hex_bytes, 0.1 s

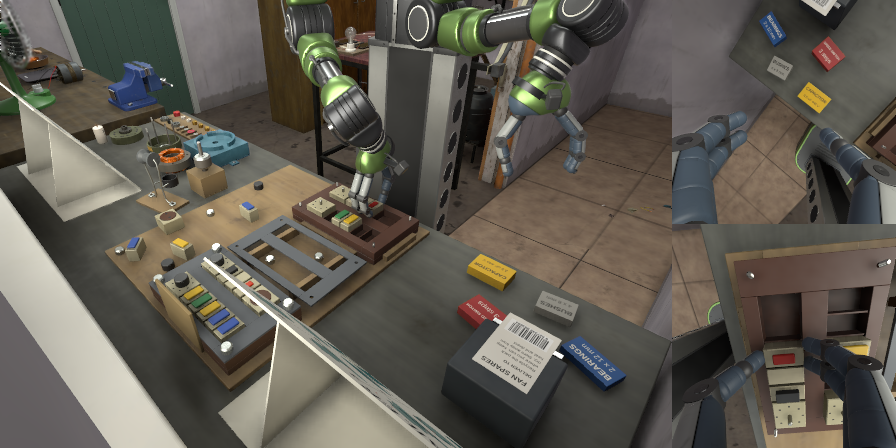R 69 498 758, 0 100 -3, -69 -2 -72, 40, tips 0 -29 145, 12 28 147, -12 28 146. L 337 342 630, 12 95 -29, -96 19 20, 80, tips 0 49 146, 12 -48 147, -12 -48 147. Base. Camera 558, -2 59 81, 100 3 0

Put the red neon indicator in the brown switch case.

8007FF797800800800A4A8007EC80180081380280081F8028008008008008008005E8800800800800800800800800800800800800
